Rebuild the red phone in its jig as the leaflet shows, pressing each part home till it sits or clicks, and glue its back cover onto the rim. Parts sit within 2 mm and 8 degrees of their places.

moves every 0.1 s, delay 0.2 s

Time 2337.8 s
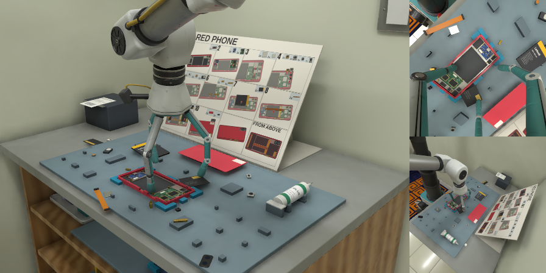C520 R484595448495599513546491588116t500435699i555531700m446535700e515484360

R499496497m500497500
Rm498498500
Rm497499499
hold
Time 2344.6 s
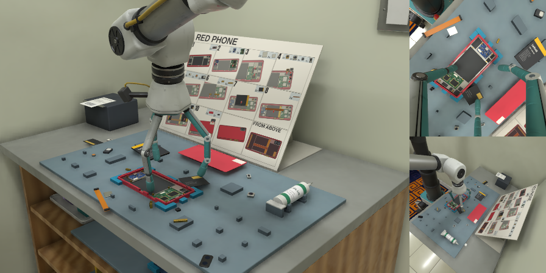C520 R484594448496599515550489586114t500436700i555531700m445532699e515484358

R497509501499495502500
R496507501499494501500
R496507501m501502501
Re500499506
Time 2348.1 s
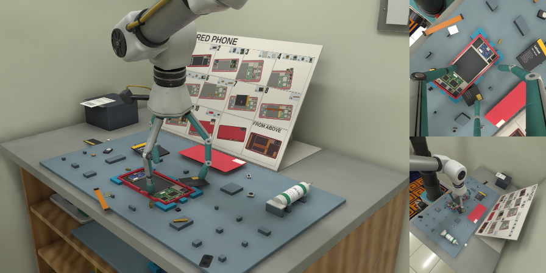C520 R484596448495599514548490587116t500436699i555531700m442530699e515484359

Rm504502501
Rt500501501m504502501
Rm504502501
Rm505502502
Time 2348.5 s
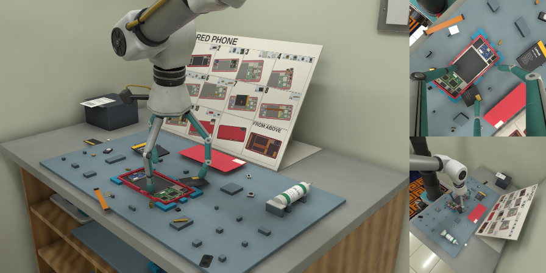C520 R484596448495599513546491588116t500435699i555531700m442531699e515484360

hold
hold
Rm505501501
hold
hold
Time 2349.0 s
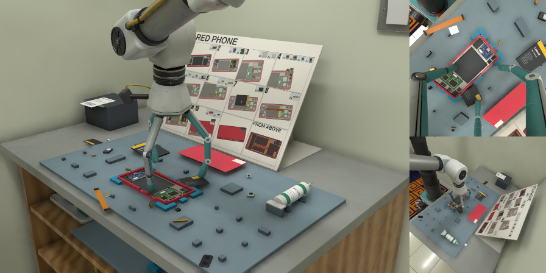C520 R484595448495599513546491588116t500435700i555531700m444533699e515484360

Rt500502501
Rm504499502
hold
Rt500503500
hold
R498507499m504498501
R498502498501502500500
R499497497502505499500
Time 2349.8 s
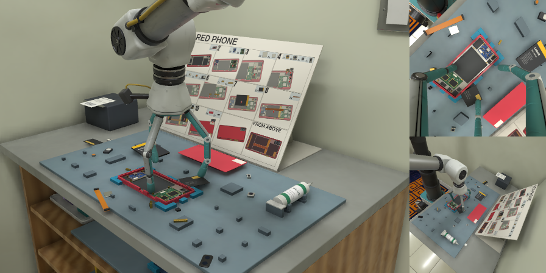C520 R484595448495599513546491588116t500435699i555531700m444534700e515484360

R499496497m503497500
R499496497502503500500
Rt500499500m499499500
Rt500498500m497501500
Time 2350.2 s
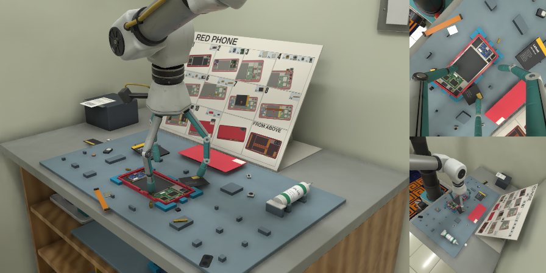C520 R484594448497599514550489586111t500438700i555531700m448531700e515484359

hold
Rm498501499
R498503500
R498508500499500501500
R498511501499498501500
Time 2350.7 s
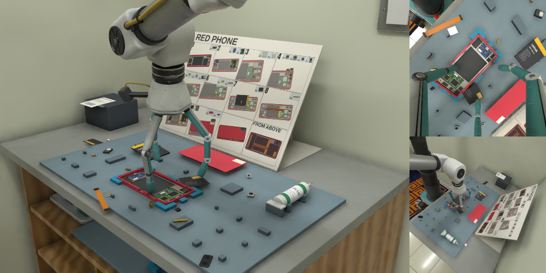C520 R484594448496599515550489586114t500436700i555531700m445532700e515484358

R497509502499495502500
R496507501499494501500
hold
hold
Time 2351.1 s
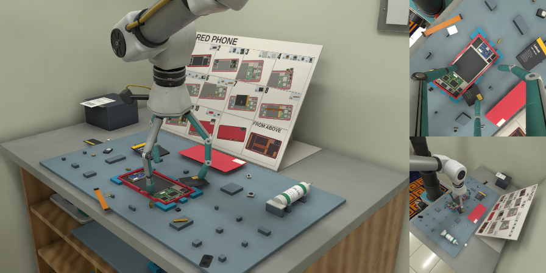C520 R484596448495599514549490587115t500436700i555531700m444532699e515484359

Rm503502502
hold
Rt500501500m504503502
hold
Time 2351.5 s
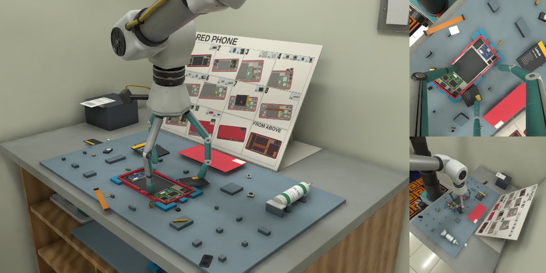C520 R484596448495599513546491588116t500436700i555531700m442531698e515484360

Rm505503501
hold
Rm506503501
R498508500
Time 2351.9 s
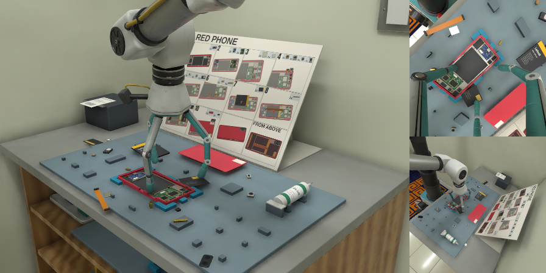C520 R484595448495599513546491588116t500436699i555531700m442531699e515484360

Rm506504501
hold
Rm506504502
Rm506504502
hold
Rm505502501
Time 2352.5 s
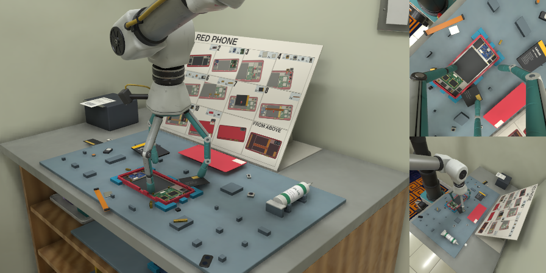C520 R484595448496599512546491588116t500436699i555531700m444533699e515484361

hold
R498504499502501501500
R499499497502504500500m504500501
R499496497503505500500m503499501e501497493
R499496497
R498496498m499497500
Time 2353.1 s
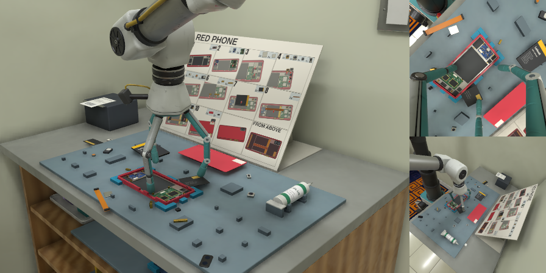C520 R484595448496599513548490587115t500436699i555531700m447535700e515484360

Rt500499500m497498499
Rm496499499
hold
R499501500
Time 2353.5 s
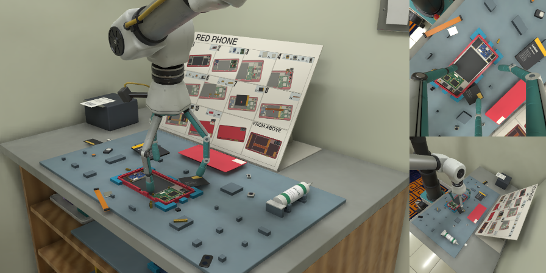C520 R484594448496599515550489586113t500436700i555531700m448532700e515483358

R499506500499500500500
R499510500499500501500
R497511501498497501500
R496508502499494502500
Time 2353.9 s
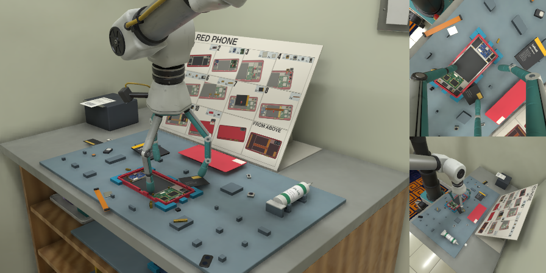C520 R484595448496599515550489586115t500436700i555531700m445532700e515483358

hold
hold
Rt500501500m503502501
Rm504503501
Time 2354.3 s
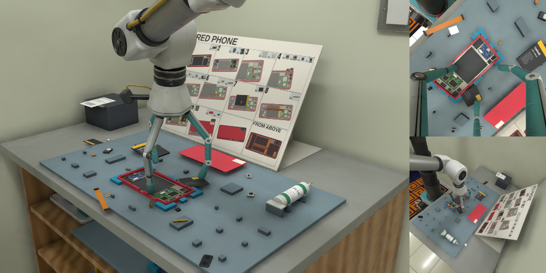C520 R484596448495599513547491588116t500435699i555531700m442530699e515484360

Rm505503502
hold
Rt500501501m506504502
hold
Rm507504501
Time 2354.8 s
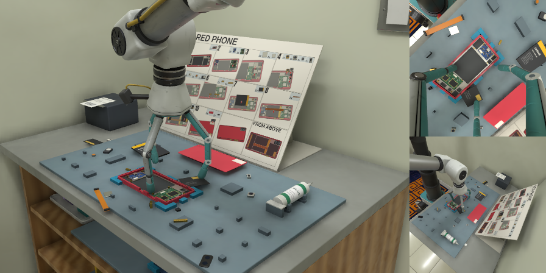C520 R484595448495599513547491588116t500436699i555531700m442530699e515484361

hold
Rm508505502
hold
hold
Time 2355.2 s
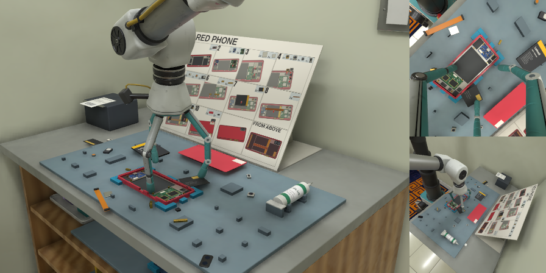C520 R484595448495599513547491588116t500435700i555531700m443531699e515484361

Rm507502501
Rt500502501
hold
Rm505500501
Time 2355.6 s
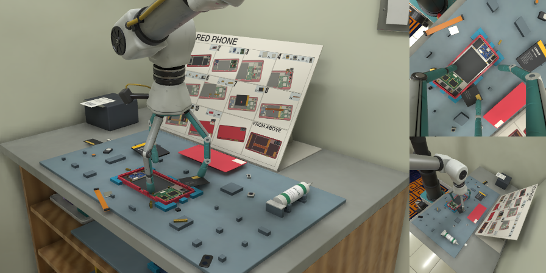C520 R484595448495599513547491588116t500435700i555531700m445534700e515484361

R498507499501499501500t500503500
R498502498502502500500m504499501
R499497497502504499500m503498501
R499496497502504499500m502497501
Rm500496501
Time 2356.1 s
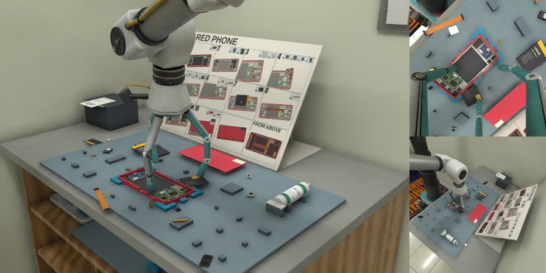C520 R484595448496599513548490587114t500436700i555531700m447536700e515484361

R498498498501501500500t500499500m497498500
Rt500498500m496500499
hold
hold
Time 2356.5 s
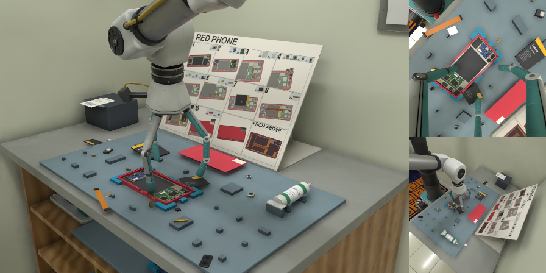C520 R484594448497599515550489586112t500437700i555531700m447531701e515484359

R499505500500500501500
R499509500499500502500
R498511501499497502500
R496508502499495501500
R496508501499494501500
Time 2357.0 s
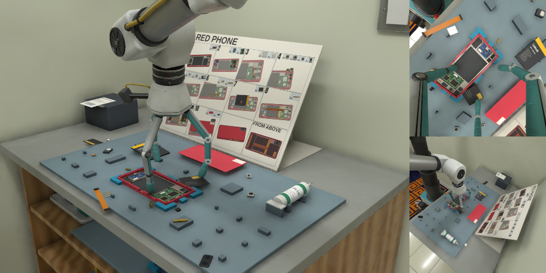C520 R484595448496599515550489586115t500436700i555531700m445532700e515484358

hold
Rm503502501
Rt500501500m504503501
Rm505503502
